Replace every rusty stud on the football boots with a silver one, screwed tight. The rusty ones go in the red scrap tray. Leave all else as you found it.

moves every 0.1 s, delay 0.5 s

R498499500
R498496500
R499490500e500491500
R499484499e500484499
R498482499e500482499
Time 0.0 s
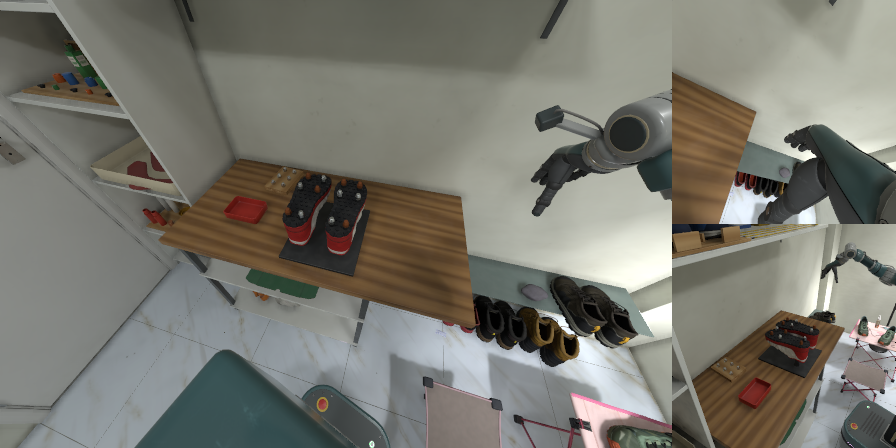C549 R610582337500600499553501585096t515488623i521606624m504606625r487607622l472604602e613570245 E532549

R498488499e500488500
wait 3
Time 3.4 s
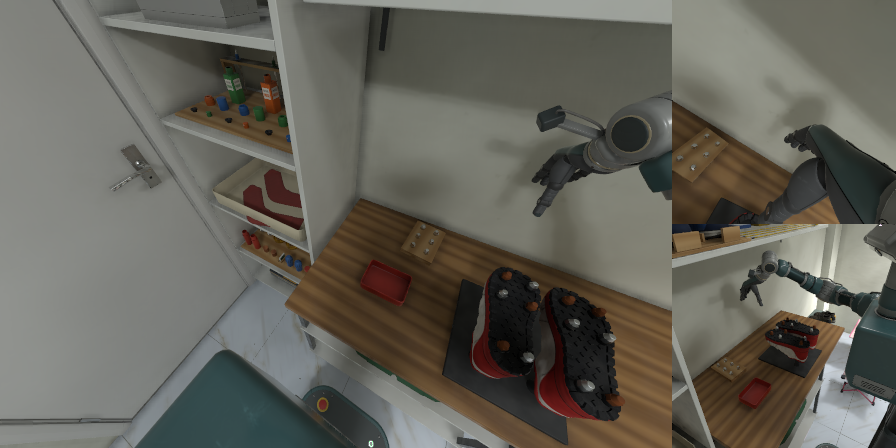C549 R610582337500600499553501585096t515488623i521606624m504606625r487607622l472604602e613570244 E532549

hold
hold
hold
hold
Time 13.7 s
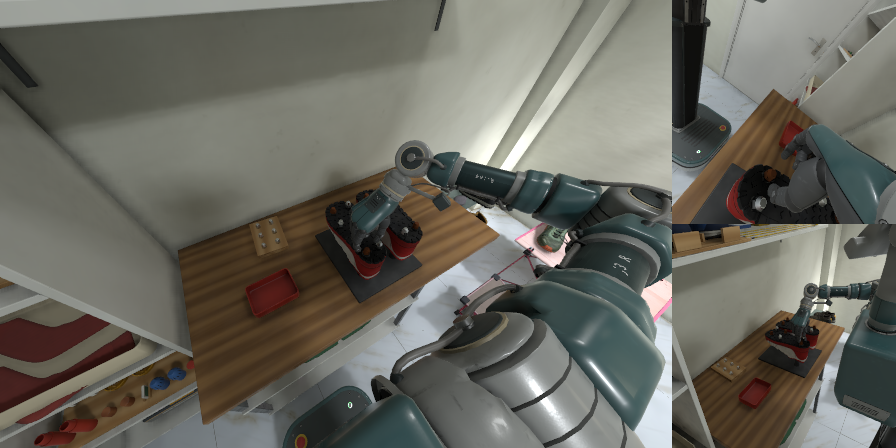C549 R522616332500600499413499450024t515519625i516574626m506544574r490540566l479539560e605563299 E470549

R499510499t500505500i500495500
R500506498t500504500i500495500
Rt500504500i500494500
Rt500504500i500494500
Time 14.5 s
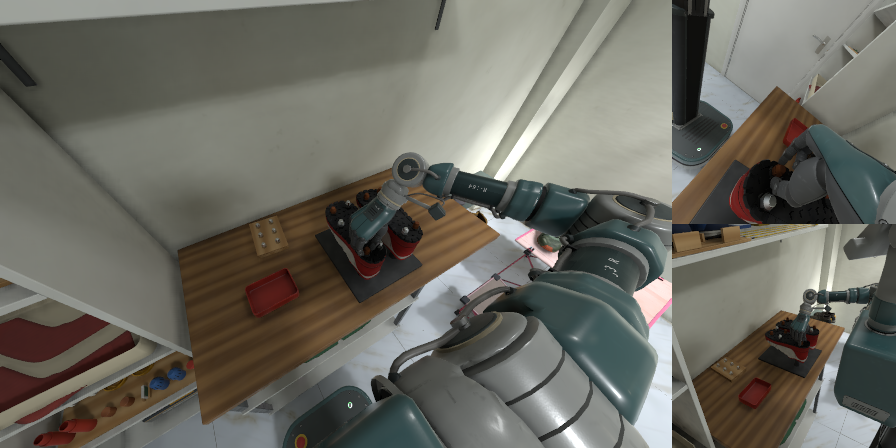C549 R522623332500600500414500449009t515529624i516562626m506544574r490540566l478539559e605566299 E470549

Rt503530486i506466483l501501497
Rm500500497r500500497
Rm500500497r500500497l501500498
Rm500500497r500500497l500500498
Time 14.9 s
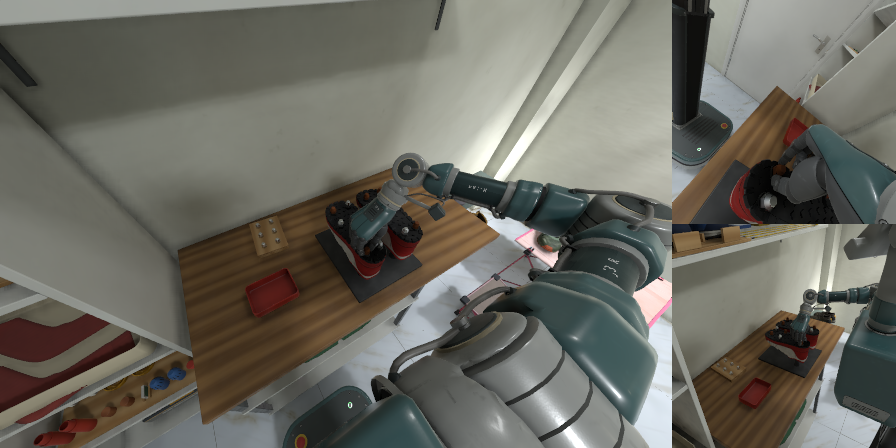C549 R522623332500600500414500449005t516533625i516561626m506544575r490541566l478539559e605566299 E470549

R500499499500496499500t503530486m500500497r500500497l500500498
R499499499500489499500
R499500499500483500500m500500497r500501497l500501498
R500499498500478500500
R500499498501475500500m500500497l500501498
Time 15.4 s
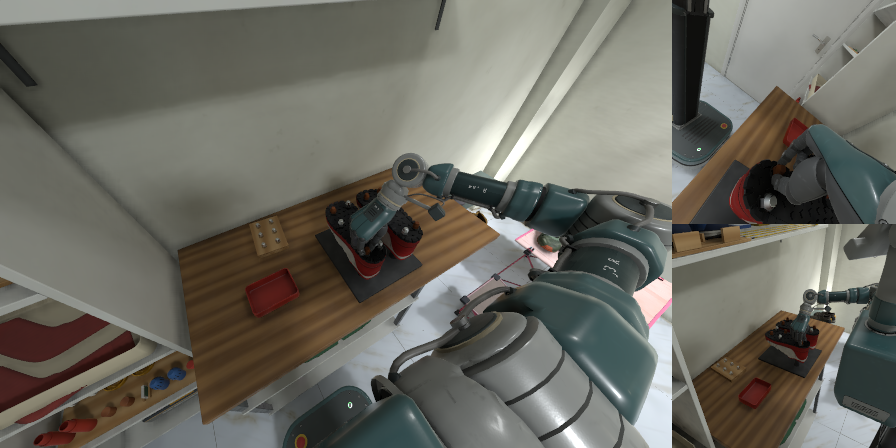C549 R522623332499600500414499449003t516534624i517558626m506544570r490541562l479540556e605566299 E470549

R500499498500472500500m500500497r499501498l500501498
R500499498500469500500
R500499497500465499500t497529487m500501498r500501499l500501499e474512520
R501499497501459499500e475497524
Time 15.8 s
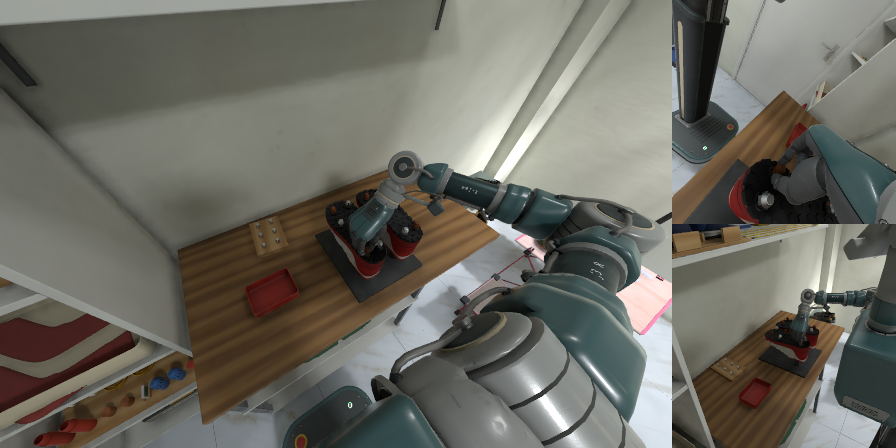C549 R522623332500600500421500439003t517534624i516559626m506544567r490541559l479540554e602573301 E470549

R502499497501451499500t493528487r500501500e474487527
R502498498500448499500e475483527
R501498499500452499500e480474524
R500498500500456500500e484467521
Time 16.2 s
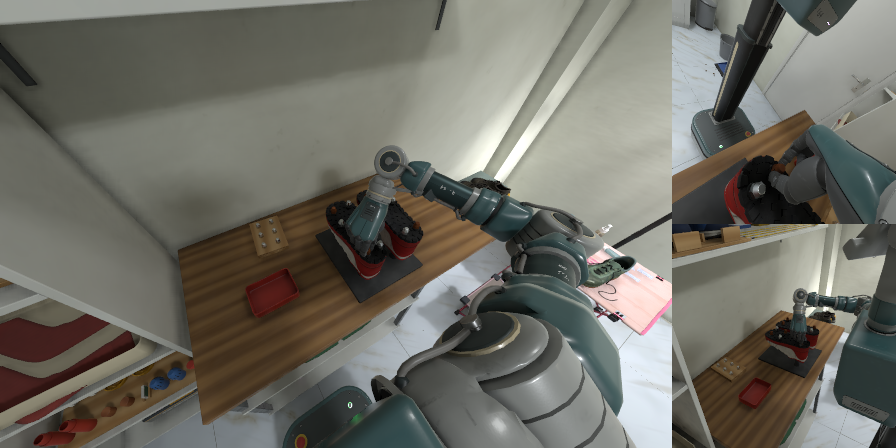C549 R522623332499600500449499414002t522534624i516559626m507544563r490542556l478541551e594584306 E470549

R500498500501455500500e484462519
R500498499501451500500e483461517
R500498499500447500500t507528488e483464514
R500498499500445500500e489470509
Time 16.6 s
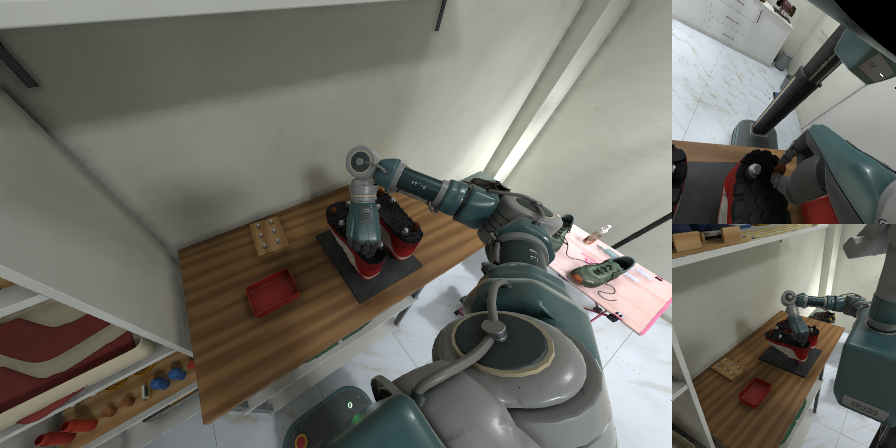C549 R522624331500600500510500400003t516534624i516559626m507545562r490543556l478542551e584581316 E470549

R500498499500444500500t509529487e492472506
R500498500500444500500
R500498500500445500500
R501498500500445500500
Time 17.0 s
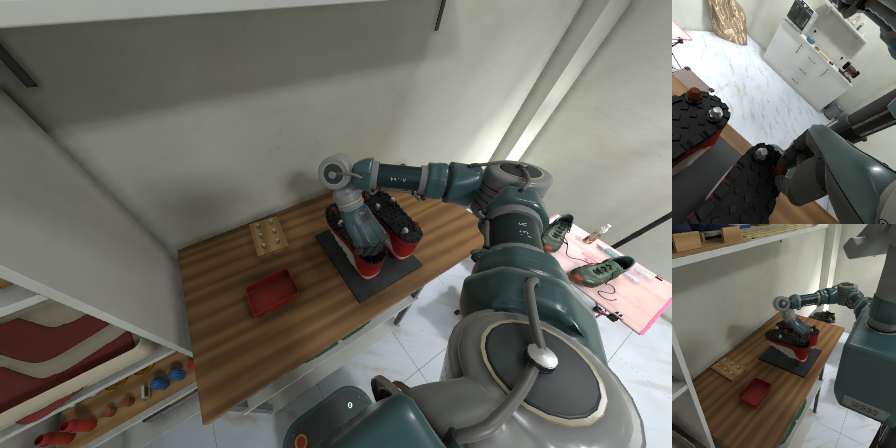C549 R522624331500600500568500427003t510534623i517558626m507545562r490543556l478542551e577567324 E470549

R500498500500460500500t509531486i505470484
R500498499500481500500
hold
Rt509532486i505472485
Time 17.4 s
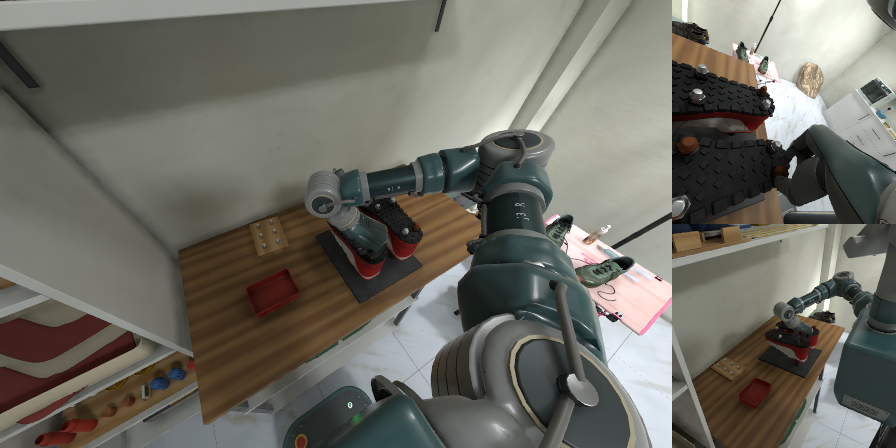C549 R523624332500600500600500496003t511533623i517557625m507545562r490543556l478542551e574557327 E470549

hold
Rt506522493i503481492
Rt501505499i501495499
R500498500501503500500t500499500i500501500e499495500
